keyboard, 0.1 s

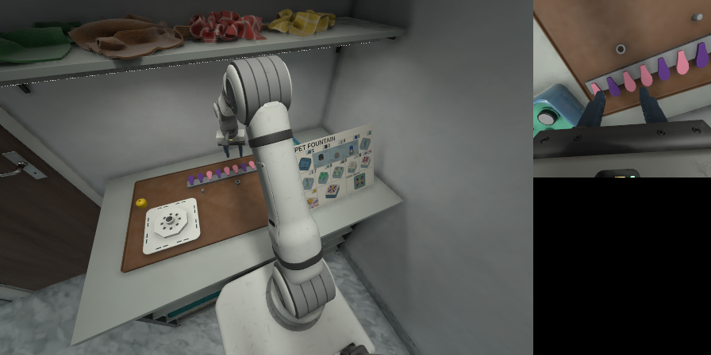R -145 541 636, 0 100 9, -100 0 -5, 48. Base. Camera 707, 0 74 67, 100 0 0

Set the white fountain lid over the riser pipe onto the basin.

> a19 f2 s20 q1
